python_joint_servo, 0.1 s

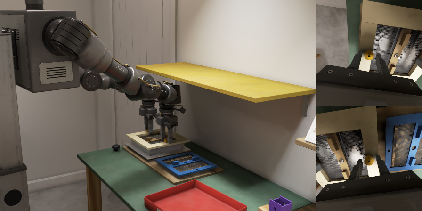R joints 51 -8 -23 29 -52 -74 -107, 616 -56 856, 0 0 -100, 0 -100 0, 40. L joints 47 -5 -12 37 -42 -82 -139, 637 119 856, 0 0 -100, -21 -98 0, 40. Torso joints 879. Base. Camera -462 -1445 1456, 58 78 -24, 80 -60 0
right.servo_j([0.896, -0.148, -0.402, 0.513, -0.914, -1.293, -1.875])
right.gripper.move(0.040)
left.servo_j([0.822, -0.085, -0.210, 0.645, -0.731, -1.426, -2.425])
left.gripper.move(0.040)
torso.move(0.879)
base.move(0.000, 0.000, 0.000)

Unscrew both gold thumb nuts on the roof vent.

right.servo_j([0.897, -0.148, -0.403, 0.509, -0.909, -1.288, -1.880])
